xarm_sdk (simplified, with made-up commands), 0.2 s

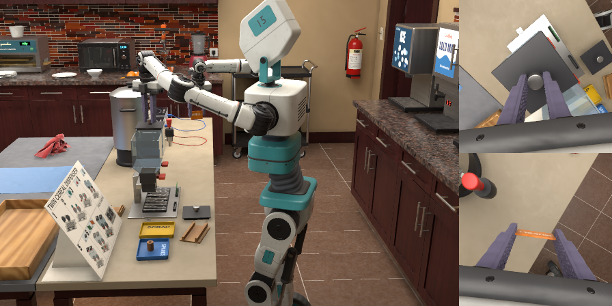R 546 -367 1065, 14 -15 -98, -74 -67 0, 63. L 562 120 1154, -1 2 -100, -99 16 1, 26. Base. Camera -427 1995 1713, 30 -90 -32, -95 -32 0
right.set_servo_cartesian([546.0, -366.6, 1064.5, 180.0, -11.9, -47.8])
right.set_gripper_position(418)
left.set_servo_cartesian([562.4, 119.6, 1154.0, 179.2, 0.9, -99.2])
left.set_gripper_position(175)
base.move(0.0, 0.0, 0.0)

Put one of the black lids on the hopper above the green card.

right.set_gripper_position(378)
left.set_servo_cartesian([562.6, 119.6, 1152.3, 179.3, 0.9, -99.1])
left.set_gripper_position(335)
